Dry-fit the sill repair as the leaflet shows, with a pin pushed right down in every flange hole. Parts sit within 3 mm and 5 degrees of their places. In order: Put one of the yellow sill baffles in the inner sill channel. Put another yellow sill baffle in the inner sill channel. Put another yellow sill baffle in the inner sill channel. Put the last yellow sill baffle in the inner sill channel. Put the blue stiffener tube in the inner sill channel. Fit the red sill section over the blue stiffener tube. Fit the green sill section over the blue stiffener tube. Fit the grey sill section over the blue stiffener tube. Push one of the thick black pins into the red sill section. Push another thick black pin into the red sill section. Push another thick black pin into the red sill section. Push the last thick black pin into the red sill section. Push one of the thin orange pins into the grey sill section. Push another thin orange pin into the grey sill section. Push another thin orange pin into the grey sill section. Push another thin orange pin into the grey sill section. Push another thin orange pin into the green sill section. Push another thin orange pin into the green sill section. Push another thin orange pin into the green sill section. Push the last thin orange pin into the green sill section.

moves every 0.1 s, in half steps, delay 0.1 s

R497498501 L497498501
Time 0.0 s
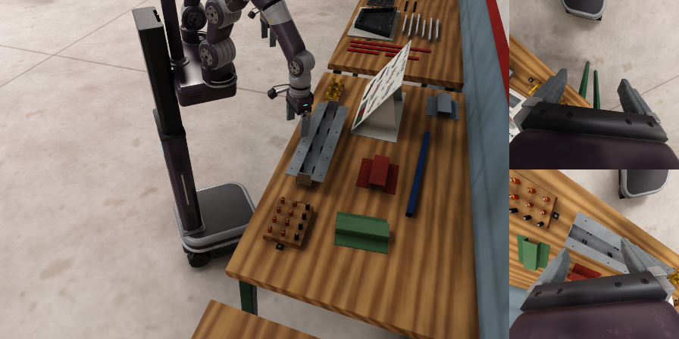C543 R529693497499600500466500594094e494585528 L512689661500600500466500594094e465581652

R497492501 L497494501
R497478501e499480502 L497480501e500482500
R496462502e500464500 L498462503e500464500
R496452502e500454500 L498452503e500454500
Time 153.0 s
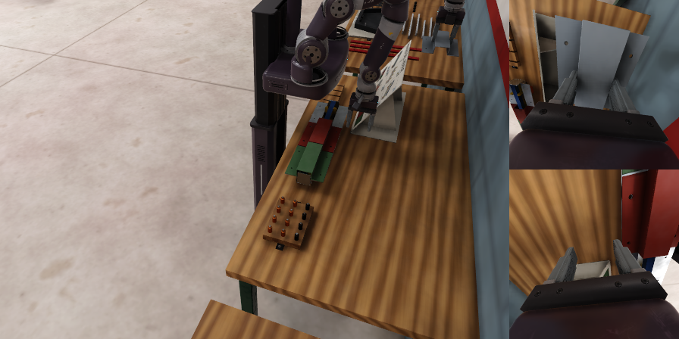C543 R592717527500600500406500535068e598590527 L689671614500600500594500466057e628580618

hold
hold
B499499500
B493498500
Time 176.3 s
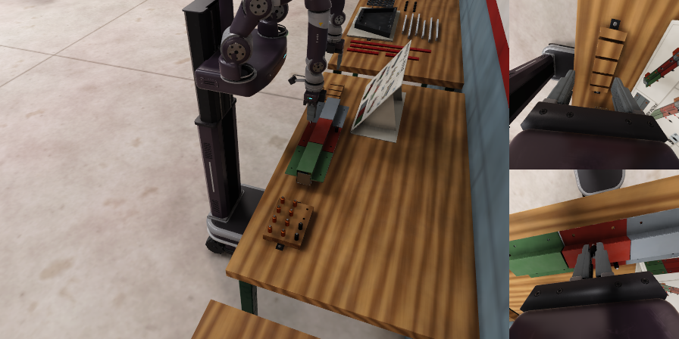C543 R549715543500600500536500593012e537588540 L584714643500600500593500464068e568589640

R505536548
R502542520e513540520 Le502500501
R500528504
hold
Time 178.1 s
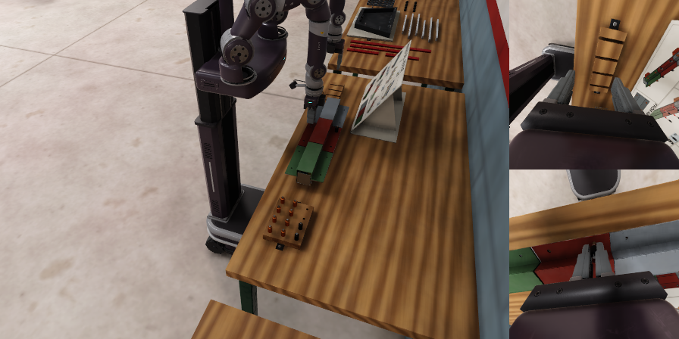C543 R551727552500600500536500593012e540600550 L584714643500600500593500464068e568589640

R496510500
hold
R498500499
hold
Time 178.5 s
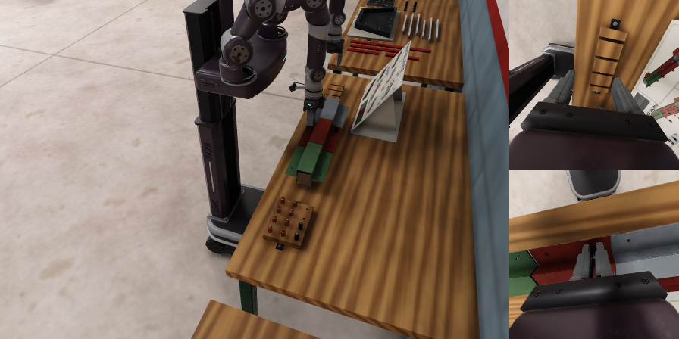C543 R551729552500600500536500593012e540603551 L583714643500600500593500464068e568589640

hold
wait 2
R497498498
R498498496
hold
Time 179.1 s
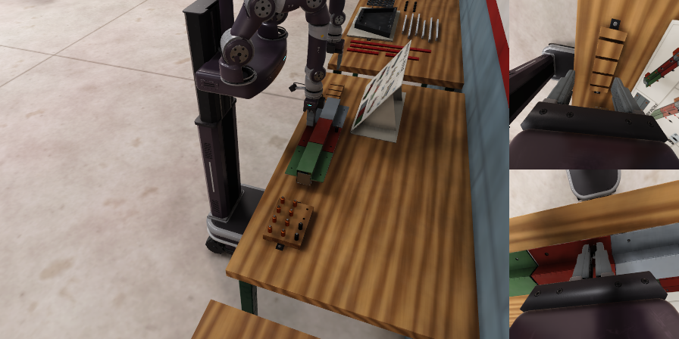C543 R551729552500600500536500593012e540603550 L584714643500600500593500464068e568589640

hold
hold
R497508498
R497514498
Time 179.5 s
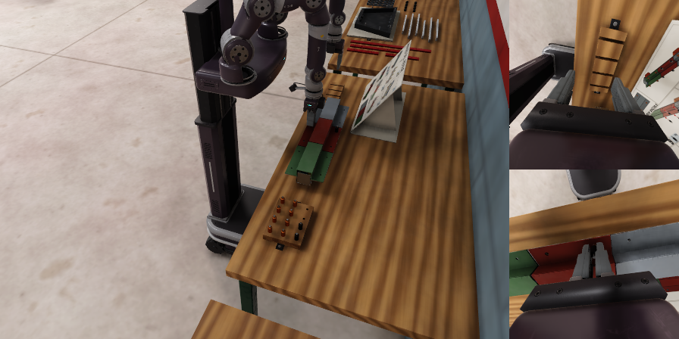C543 R551730551500600500536500593012e540604550 L584714643500600500593500464068e568589640

R497510498
R497504498500500500511
hold
hold
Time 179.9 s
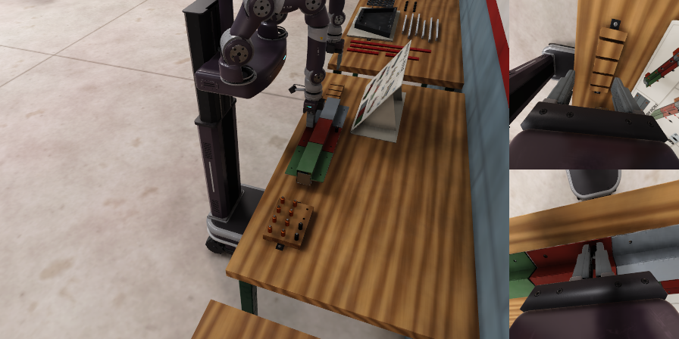C543 R550731551500600500536500593023e540605550 L583714643500600500593500464068e568589640

hold
R498492499
R498470499e503470499 Le499500502
R498440496e497444498 Le498500499
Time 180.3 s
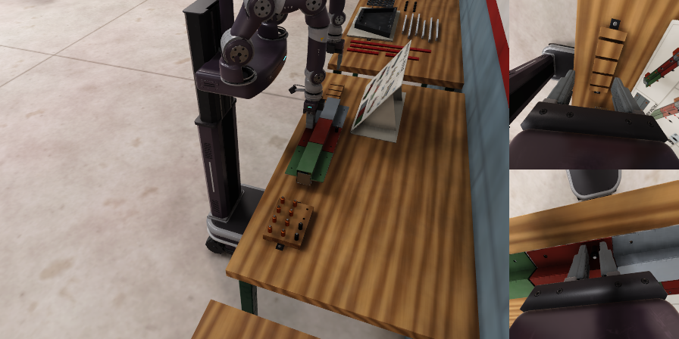C543 R551731551500600500536500593023e540605550 L584714643500600500593500464068e568589640

R495408485
R491392466
R484424424
R478466385
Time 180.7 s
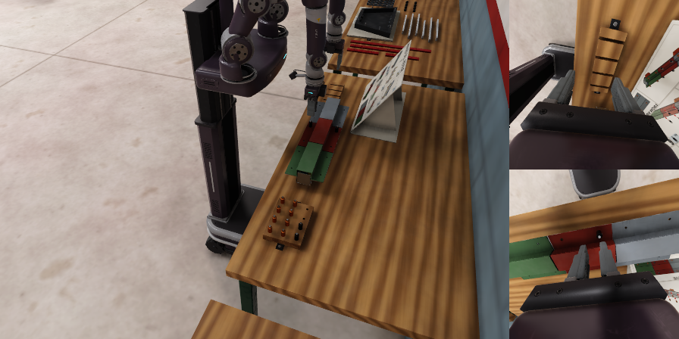C543 R550712546501600500535500593023e534588547 L584714643500600500593500464068e568589640

R475492364
R474498358497500501503
R472500360
R472498360
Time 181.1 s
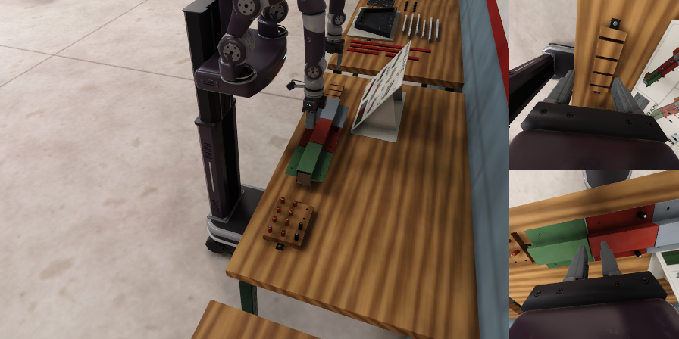C543 R544710515501600501535499594026e528585521 L584714643500600500593500464068e568589640

R471498361
R472498360
R474498358
R474498358
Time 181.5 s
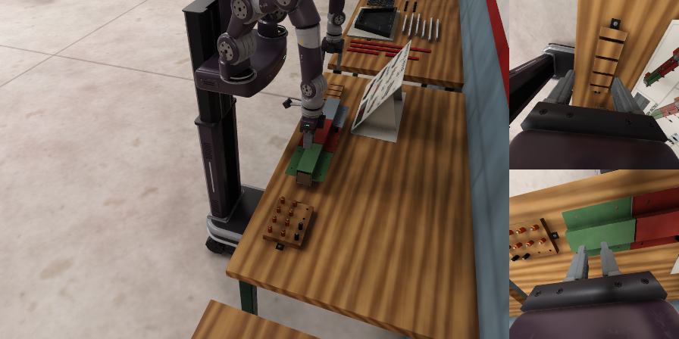C543 R540710489501600501535499593026e522586507 L583714643500600500593500464068e568589640

R472500360
R471500361
R471498361
R473498363497500501503
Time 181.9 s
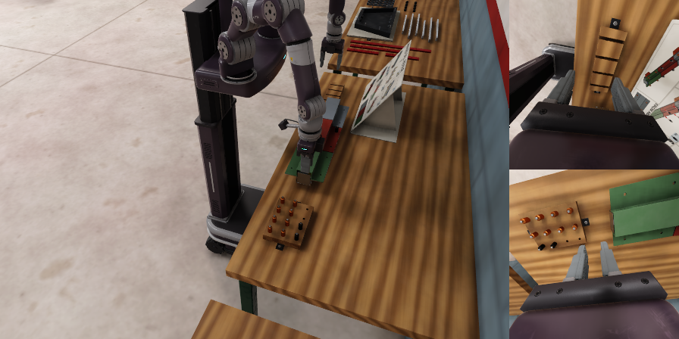C543 R534710460501600501536499593026e515592492 L583714643500600500593500464068e568589640

R475504364
R474512373
R481538410
R489564450
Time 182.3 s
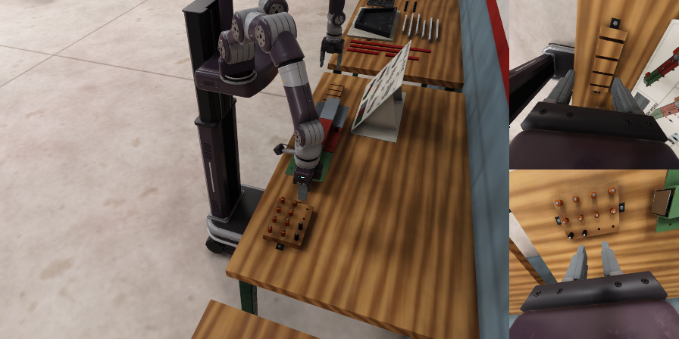C543 R529714431500600501536499593029e510606476 L583714643500600500593500464068e568589640

R495576478
R496574491
R497564498
R497552501
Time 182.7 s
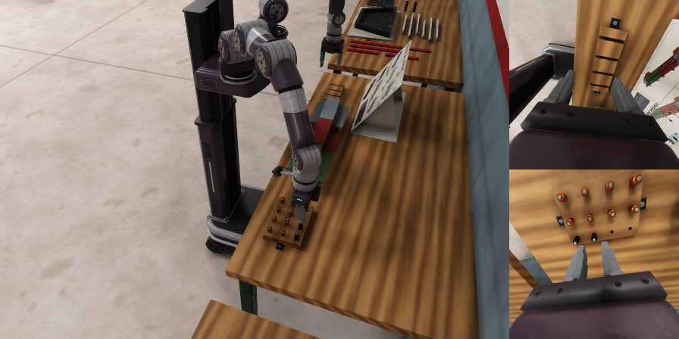C543 R528728428500600501536499593029e510617472 L583714643500600500593500464068e568589640

R498530503
R499508502
hold
hold
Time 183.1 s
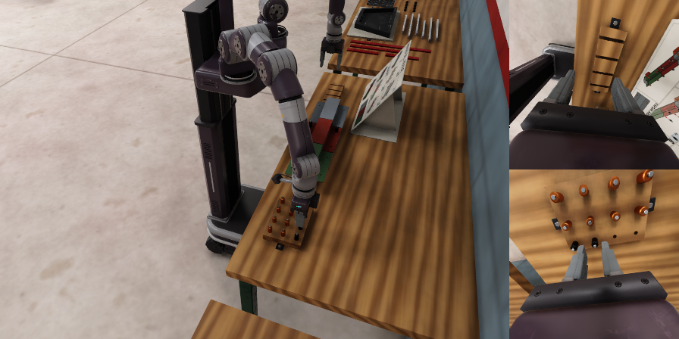C543 R528733428500600500536500593029e511623471 L583714643500600500593500464068e568589640

hold
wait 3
R500498504
hold
hold
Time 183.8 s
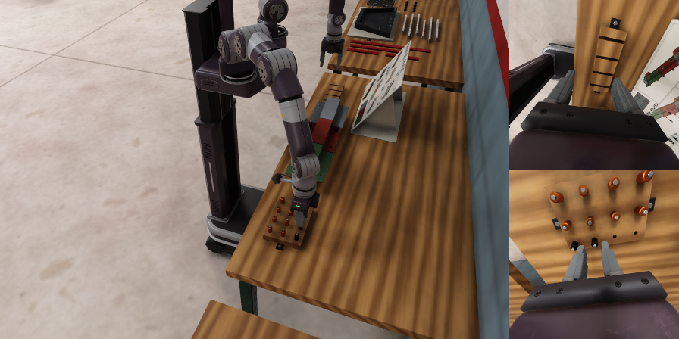C543 R528733428500600500536500593029e511623471 L583714643500600500593500464068e568589640

hold
R498524503
R497546505500502500494
R498542503
